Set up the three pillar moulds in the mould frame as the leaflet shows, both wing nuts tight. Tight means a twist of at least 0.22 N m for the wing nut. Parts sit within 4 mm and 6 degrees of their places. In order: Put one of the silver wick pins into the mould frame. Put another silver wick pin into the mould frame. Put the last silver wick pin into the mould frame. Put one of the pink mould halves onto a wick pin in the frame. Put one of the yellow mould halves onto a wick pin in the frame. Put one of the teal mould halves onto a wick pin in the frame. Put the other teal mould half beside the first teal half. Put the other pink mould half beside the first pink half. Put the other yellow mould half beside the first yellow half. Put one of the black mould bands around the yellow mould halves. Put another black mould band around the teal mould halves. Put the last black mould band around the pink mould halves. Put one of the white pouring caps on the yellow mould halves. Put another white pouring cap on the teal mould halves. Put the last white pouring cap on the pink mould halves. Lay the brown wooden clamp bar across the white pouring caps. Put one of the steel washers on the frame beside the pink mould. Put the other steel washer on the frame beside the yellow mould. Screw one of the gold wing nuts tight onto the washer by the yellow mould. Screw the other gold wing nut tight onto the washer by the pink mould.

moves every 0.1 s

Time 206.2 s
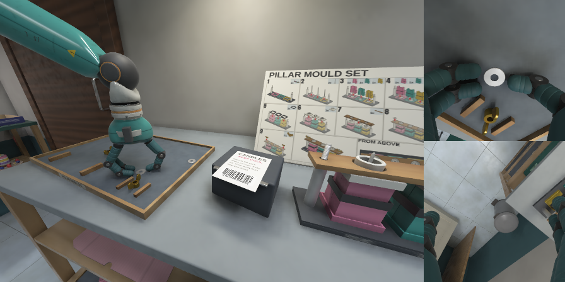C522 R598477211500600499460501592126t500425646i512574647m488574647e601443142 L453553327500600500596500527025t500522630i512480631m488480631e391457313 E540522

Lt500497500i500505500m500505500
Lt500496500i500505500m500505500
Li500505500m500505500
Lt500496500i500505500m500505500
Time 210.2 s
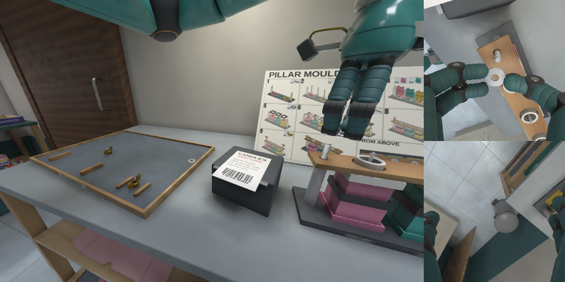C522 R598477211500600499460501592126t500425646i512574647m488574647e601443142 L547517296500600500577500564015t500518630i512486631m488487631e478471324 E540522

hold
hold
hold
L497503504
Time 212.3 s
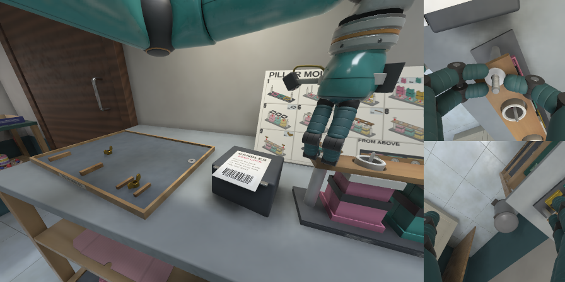C522 R598477211500600499460501592126t500425646i512574647m488574647e601443142 L545527299500600500577500564015t500518630i512486631m488487631e475476325 E540522

L500500500t500497499i500503499m500503499
L500499500t500499500i500501500m500501500
Lt500501500i500499500m500499500
Lt500502500i500497500m500497500
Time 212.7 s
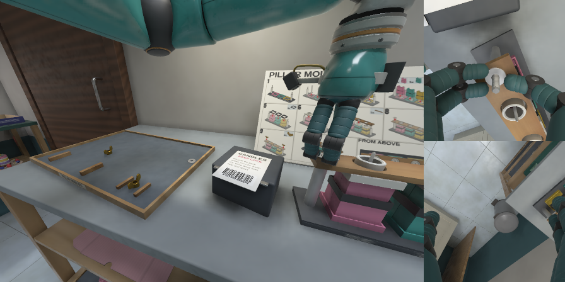C522 R598477211500600499460501592126t500425646i512574647m488574647e601443142 L545527299500600500577500564016t500519630i512486631m488486631e475476325 E540522

Lt500504500i500496500m500496500
Lt500505500i500493500m500492500
L500499500t500503500
L500497500
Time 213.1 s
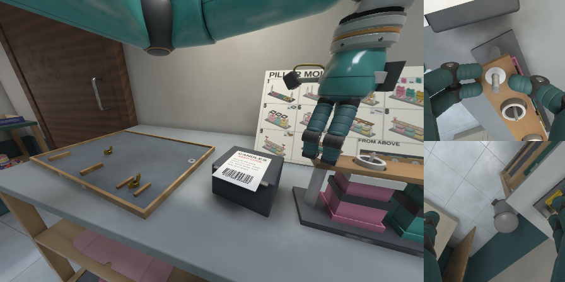C522 R598477211500600499460501592126t500425646i512574647m488574647e601443142 L545527299500600500577500564027t500523630i512479631m488479631e475476325 E540522

L500487500
L499478500t500499500
L497477502500502500500t500499499
L491482505500507501500
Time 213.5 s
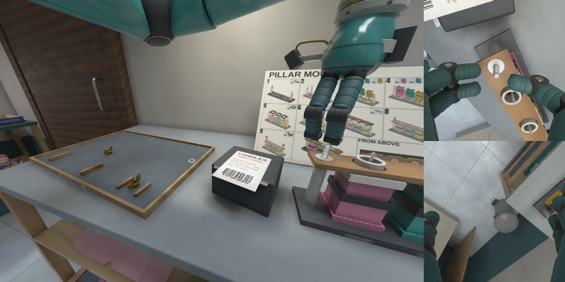C522 R598477211500600499460501592126t500425646i512574647m488574647e601443142 L544518300500600500579500562028t500523630i512478631m488478631e475472325 E540522

L477491513500517500500
L463499520500526500500
L452507525500532500500
L447512527500536500500
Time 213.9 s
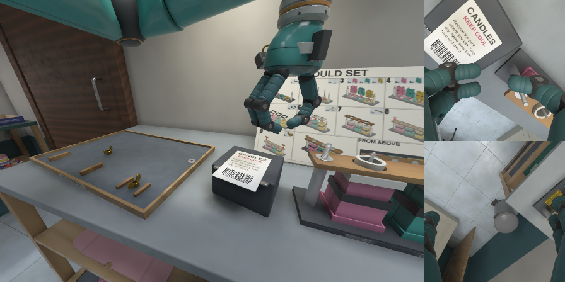C522 R598477211500600499460501592126t500425646i512574647m488574647e601443142 L527519309500600500597500525027t500523629i512478631m488478631e459471330 E540522

L446515528500537500500
L447516528500538500500
L447516528500538500500
L446516528500537500500
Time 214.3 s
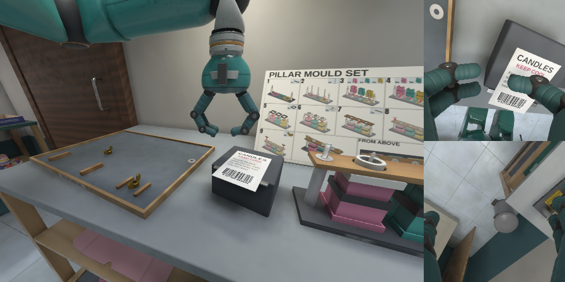C522 R598477211500600499460500592126t500425646i512574647m488574647e601443142 L503526322500600500595500468027t500523629i512478631m488478631e432472332 E540522

L446515528500538500500
L446515528500538500500
L446515528500538500500
L447515528501538500500
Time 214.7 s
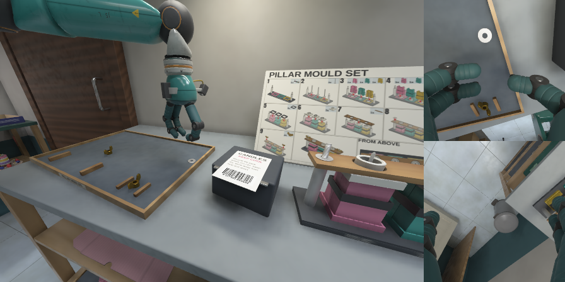C522 R598477211500600499460501592126t500425646i512574647m488574647e601443142 L480533334500600499562499422027t500523629i512478631m488478631e408467325 E540522

L447515528501538500500
L446515528500538501500
L446516528500538501500
L448516527500537500500
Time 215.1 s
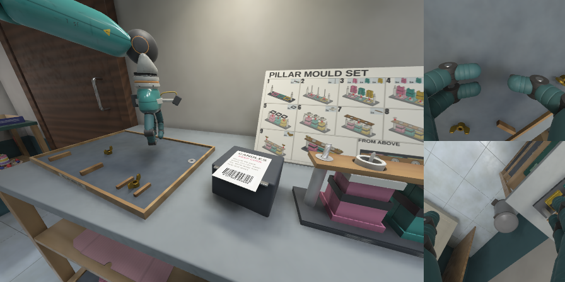C522 R598477211500600499460501592126t500425646i512574647m488574647e601443142 L456540347499600499510499401027t500523629i512478631m488478631e394459316 E540522

L454514524501532500500
L463512520501526500500
L477511512500517500500
L489510505500508500500
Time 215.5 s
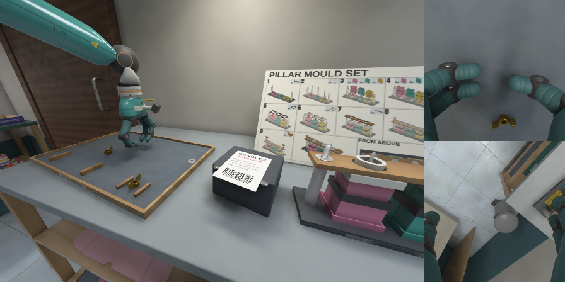C522 R598477211500600499460501592126t500425646i512574647m488574647e601443142 L443545355500600500478500403027t500523629i512478631m488478631e390456312 E540522

L496507502
L499502501500501500500
hold
hold
hold
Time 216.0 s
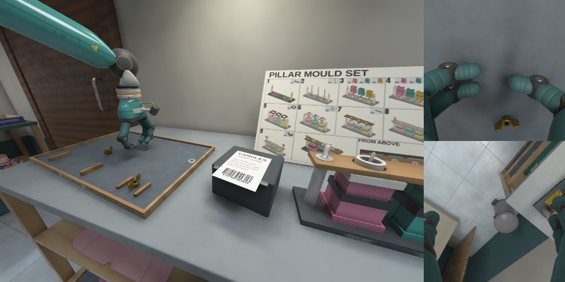C522 R598477211500600499460501592126t500425646i512574647m488574647e601443142 L442546355500600500476500403027t500523629i512478631m488478631e390456312 E540522

B501497500
B504491500
B507485500
L503499499 B509479500
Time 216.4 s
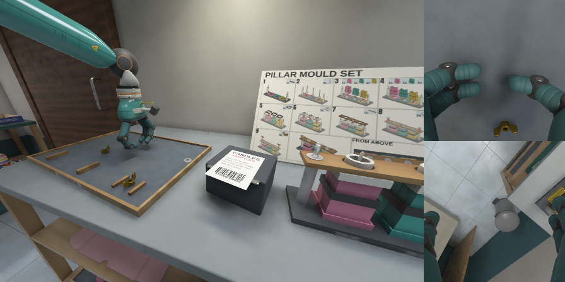C522 R598477211500600499460501592126t500425646i512574647m488574647e600443142 L442546355500600500476500403027t500523629i512478631m488478631e389456312 E540522

B510474500
B512470500
B513468500
B514466501
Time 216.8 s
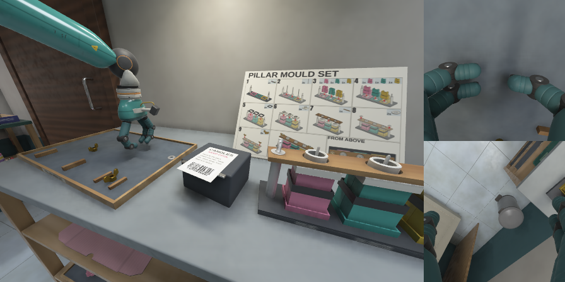C522 R598477211500600499460501592126t500425646i512574647m488574647e599443143 L442546355500600500476500403027t500523629i512478631m488478631e388456312 E540522

B515466501
B514466500
B513468500
B512471500
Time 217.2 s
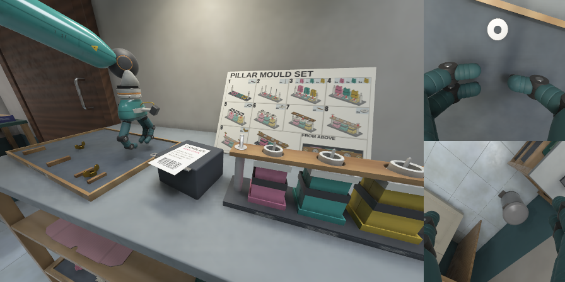C522 R598477211500600499460501592126t500425646i512574647m488574647e599443143 L442546355500600500476500403027t500523629i512478631m488478631e388456312 E540522

B511475500
B508480500
B506486500
B503492500
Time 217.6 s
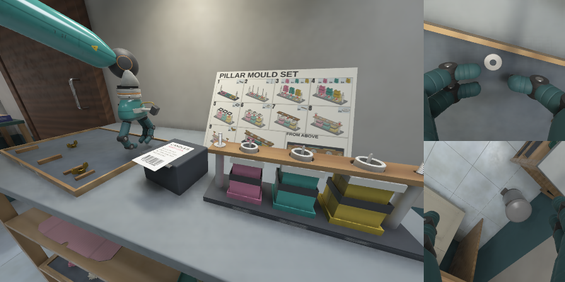C522 R598477211500600499460500592126t500425646i512574647m488574647e600443142 L442546355500600500476500403027t500523629i512478631m488478631e389456312 E540522

hold
hold
hold
hold
